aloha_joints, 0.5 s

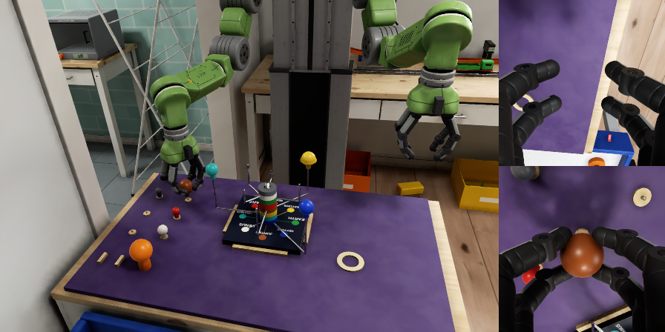R joints 10 -16 39 71 142 115 -13, 436 -258 841, 0 0 -100, -83 56 0, 16, tips 20 -15 144, 18 17 145, -18 15 144, -18 -15 145. L joints 18 -23 55 84 112 157 10, 407 304 984, 0 0 -100, -11 99 0, 38, tips 19 27 146, 18 -27 146, -18 -27 146, -18 27 146. Torso joints 826. Base. Camera 1203 155 1408, -82 -25 -52, -26 96 -6
[0.316, -0.408, 0.962, 1.474, 1.953, 2.744, 0.176, 0.31, 0.019, 0.027, 0.146, 0.018, -0.027, 0.146, -0.018, -0.027, 0.146, -0.018, 0.027, 0.146, 0.167, -0.276, 0.674, 1.236, 2.479, 1.999, -0.234, 0.13, 0.020, -0.015, 0.144, 0.018, 0.017, 0.145, -0.018, 0.015, 0.144, -0.018, -0.015, 0.145, 0.826, 0.000, 0.000, 0.000]

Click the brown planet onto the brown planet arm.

[0.316, -0.407, 0.962, 1.473, 1.954, 2.744, 0.176, 0.30, 0.019, 0.027, 0.146, 0.018, -0.027, 0.146, -0.018, -0.026, 0.146, -0.018, 0.027, 0.146, 0.129, -0.368, 0.984, 1.280, 2.208, 2.431, -0.467, 0.01, 0.018, 0.017, 0.125, 0.018, -0.028, 0.113, -0.018, -0.029, 0.112, -0.018, 0.029, 0.112, 0.826, 0.000, 0.000, 0.000]
